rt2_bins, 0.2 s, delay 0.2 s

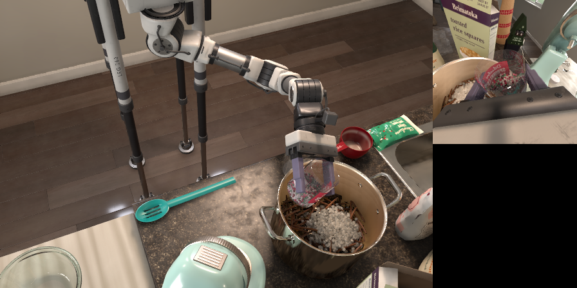R 894 135 251, 87 -33 -36, -16 -89 42, 72. Camera 1193 -233 941, -56 25 -79, 38 93 2

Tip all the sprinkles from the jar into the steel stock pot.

0 134 123 125 88 144 141 101
